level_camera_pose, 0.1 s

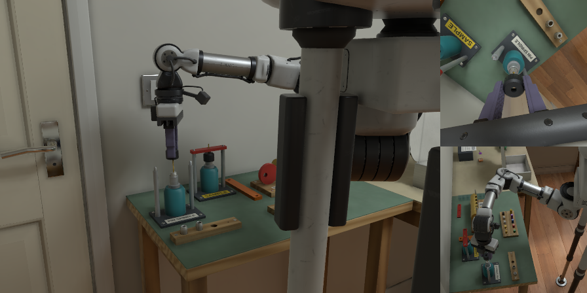R -121 248 917, 0 100 0, -3 0 -100, 31. Base. Camera 420, 0 25 97, 100 1 0
R470562479500600500497500400031 B500500500

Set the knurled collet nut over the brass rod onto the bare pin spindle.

R470563479500600501498501400000
